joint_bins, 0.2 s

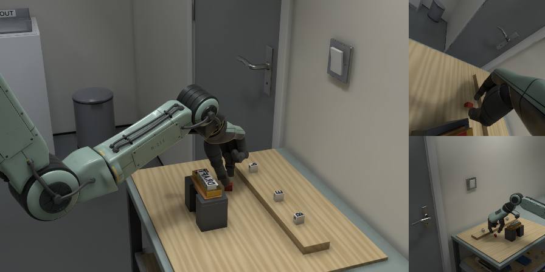R joints -14 15 93 12 -70 -37, 656 190 54, 18 -13 -97, 68 73 3, 11, tips 20 35 148, 21 78 150, 8 52 89, -13 48 79. Torso joints 694. Base. Camera 151 -805 676, 37 83 -42, 91 -40 1

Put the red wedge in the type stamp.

124 125 137 106 127 188 32 128 128 128 128 128 128 128 129 129 128 128 128 128 128 128 128
